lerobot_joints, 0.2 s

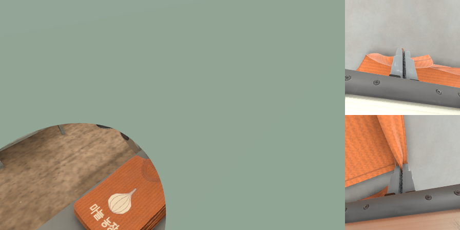R joints 121 47 -121 93 -79 70 -49, 528 -260 60, 26 0 -97, 97 0 26, 3. L joints 138 44 -122 92 -77 71 42, 545 248 202, 50 0 -87, 0 -100 0, 3. Torso joints 241. Base. Camera 912 -763 750, -58 60 -56, 75 66 -8
{"right_j1.pos": 120.9, "right_j2.pos": 46.7, "right_j3.pos": -121.3, "right_j4.pos": 93.2, "right_j5.pos": -79.5, "right_j6.pos": 70.2, "right_j7.pos": -48.5, "right_grip.pos": 3, "left_j1.pos": 137.9, "left_j2.pos": 44.1, "left_j3.pos": -122.2, "left_j4.pos": 92.1, "left_j5.pos": -77.0, "left_j6.pos": 70.6, "left_j7.pos": 42.2, "left_grip.pos": 2, "t1.pos": 241.0, "forward.pos": 0.0, "left.pos": 0.0, "turn_left.pos": 0.0}

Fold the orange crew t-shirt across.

{"right_j1.pos": 119.3, "right_j2.pos": 44.6, "right_j3.pos": -120.6, "right_j4.pos": 89.0, "right_j5.pos": -78.8, "right_j6.pos": 70.0, "right_j7.pos": -50.6, "right_grip.pos": 3, "left_j1.pos": 137.9, "left_j2.pos": 44.1, "left_j3.pos": -122.2, "left_j4.pos": 92.1, "left_j5.pos": -77.0, "left_j6.pos": 70.6, "left_j7.pos": 42.1, "left_grip.pos": 3, "t1.pos": 241.0, "forward.pos": -13.2, "left.pos": 0.0, "turn_left.pos": 0.0}
